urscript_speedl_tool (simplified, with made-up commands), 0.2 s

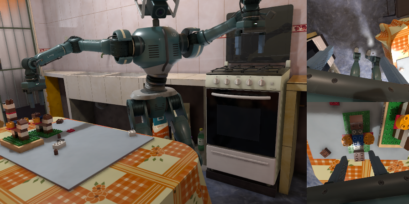R -620 246 1145, -1 100 0, -35 0 -94, 49. L 402 37 972, 0 100 0, -93 0 -37, 110. Base. Camera 411, -1 23 97, 100 6 0

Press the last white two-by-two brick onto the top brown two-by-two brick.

right: speedl(in_tool([0.155, 0.021, 0.022, 0.04, 0.00, -0.76]), a=5)
right: rq_move(141)
left: speedl(in_tool([0.000, 0.000, 0.000, 0.00, 0.00, 0.00]), a=5)
left: rq_move(0)
set_base([0.000, 0.000, 0.00])
